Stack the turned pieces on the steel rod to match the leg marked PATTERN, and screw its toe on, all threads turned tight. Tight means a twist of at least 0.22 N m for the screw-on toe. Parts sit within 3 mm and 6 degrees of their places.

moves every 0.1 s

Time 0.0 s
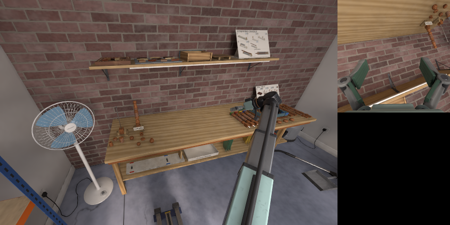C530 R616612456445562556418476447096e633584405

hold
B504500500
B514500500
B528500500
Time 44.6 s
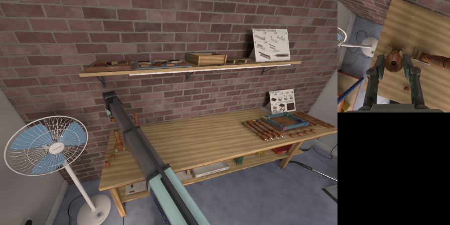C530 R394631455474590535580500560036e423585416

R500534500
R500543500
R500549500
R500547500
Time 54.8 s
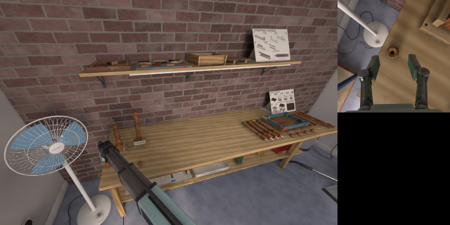C530 R385699412468590531570500572057e421644377

R489542507
R490533509500500500500
R492525508
R495515505
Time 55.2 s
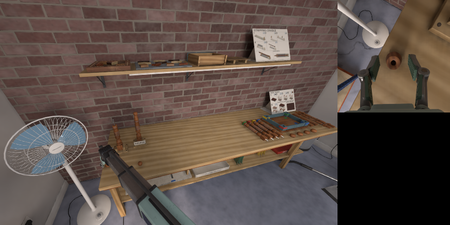C530 R381710414468590531570500572057e417655379

hold
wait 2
R500500500500500500460
R500500500500500500460
R500500500500500500460
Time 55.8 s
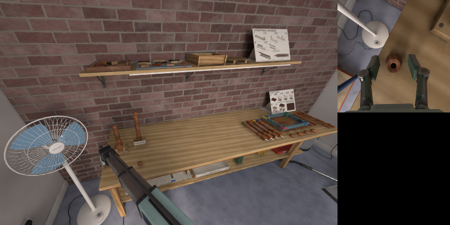C530 R381711415468590531570500572057e417656380

hold
R500500500500500500460
R500501500500500500490
R500499500500500500490
R500492500500500500490
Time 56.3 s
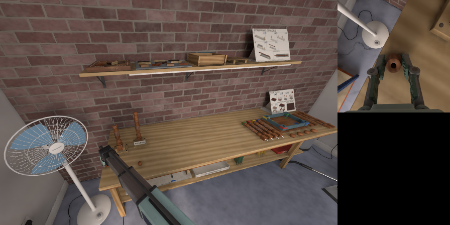C530 R381711415468590531570500572033e417656380

R500483500
R501468502
R502455505500501500500
R504444511500502500500
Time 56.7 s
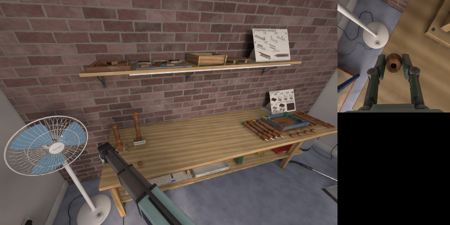C530 R381702415468590531570500572033e417649380

R505440516500503500500
R506438520500503500500
R507438523500503500500
R507438524500504500500
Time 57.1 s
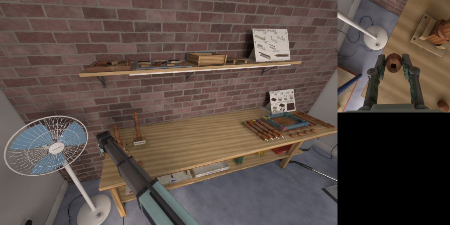C530 R383685420469590532572500570033e418631385

R508438524500504500500
R507438523500504500500
R508438523500504500500
R508438523500504500500
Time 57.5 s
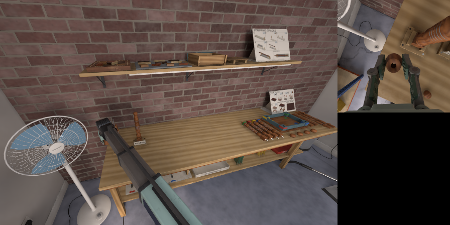C530 R385662429471590533575500566033e419613392

R508438523500504500500
R507438523500503500500
R507439524500503500500
R508441526500503500500
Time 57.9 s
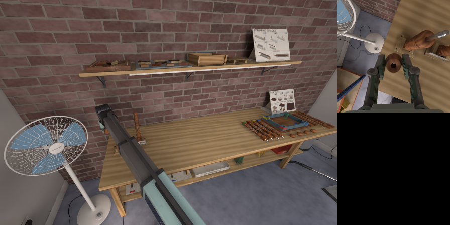C530 R388641436472590534578500563033e420595399

R510446530501504500500
R512456535
R513469539
R512482538500501500500
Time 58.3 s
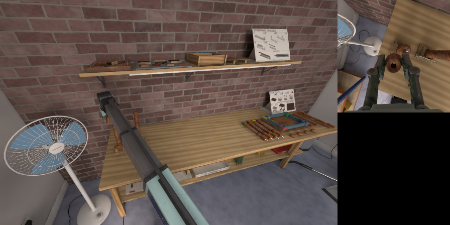C530 R391625447473590536580500560033e422581408

R510492531
R506497519
hold
hold
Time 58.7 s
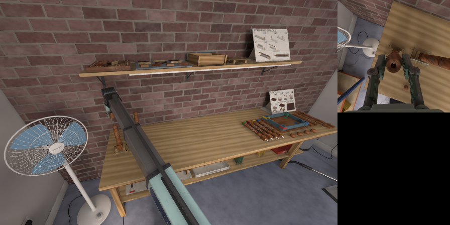C530 R394623455473590535580500560033e424579416

hold
hold
R500505500
R499510500
R499513500
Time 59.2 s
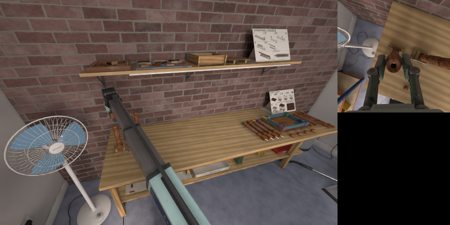C530 R394625455473590535580500560033e424580416

R499514500
R500513500
R500513500
R500515500
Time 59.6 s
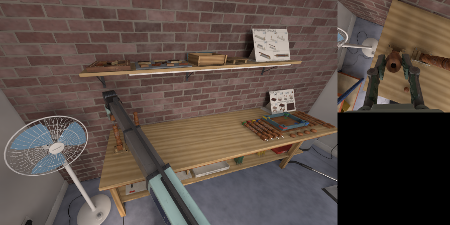C530 R394629455473590535580500560033e424584416

R500519500
R500525500
R500529500
R500528500
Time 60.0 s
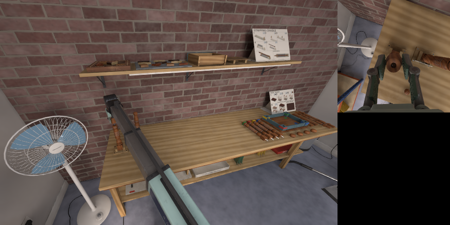C530 R394636455473590535580500560033e424591416

R500522500
R500513500
R500506500500500500520
hold
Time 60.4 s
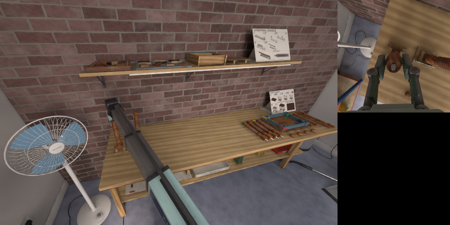C530 R394642455473590536580500560034e424596415

hold
hold
hold
hold
R505500494
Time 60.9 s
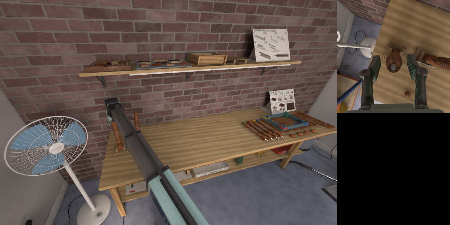C530 R394642455473590536580500560054e424596415

R511501486
R521505474499501499500
R529511466498501498500
R535522463496501497500
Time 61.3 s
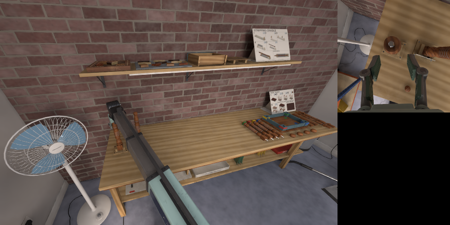C530 R401644447475590535581500559054e429597409

R539533465493501496500
R540542469491502495500
R539547473490503494500
R539550474490503493500
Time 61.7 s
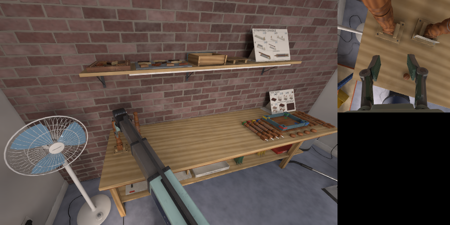C530 R414658437480594526582501557054e438606402

R538550475490502493500
R538550475490502493500
R538550475490502493500
R539551475490503493500
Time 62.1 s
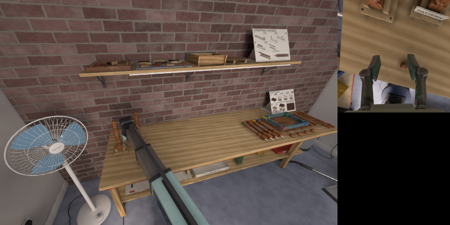C530 R426674429488598516583501555054e446619399

R539550475490503493500
R538550475490503493500
R537550476490502493500
R532550479491502494500
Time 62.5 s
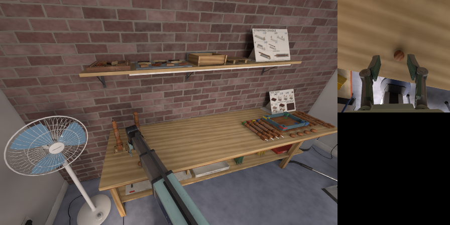C530 R437689422495600507585500553054e453632397

R526550483493502495500
R517547489
R509543494
R504535497499500499500
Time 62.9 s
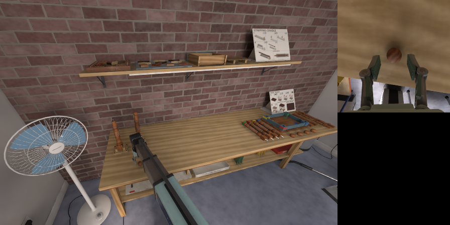C530 R445707417500600501586500551054e457646395

R501527499
R500516500
hold
R500503500
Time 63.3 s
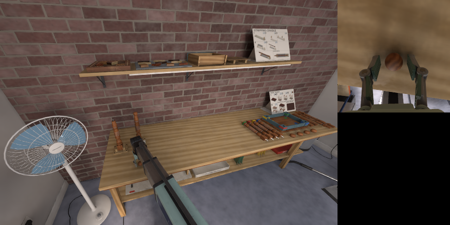C530 R445712417500600500586500551054e457652396

hold
hold
hold
R500500500500500500460
R500500500500500500460
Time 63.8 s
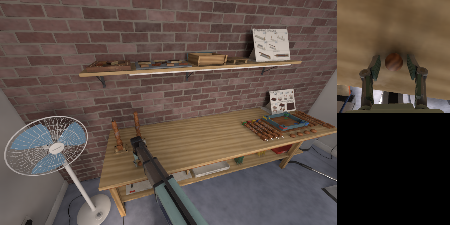C530 R445712417500600500586500551053e457652396

R500500500500500500460
R500500500500500500460
hold
hold
R500495500
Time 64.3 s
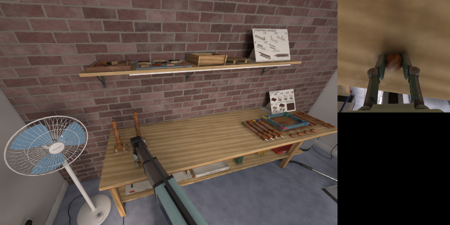C530 R445712417500600500586500551033e457652396

R500486500
R498472502500498500500
R494457504500496500500
R487447510500491500500
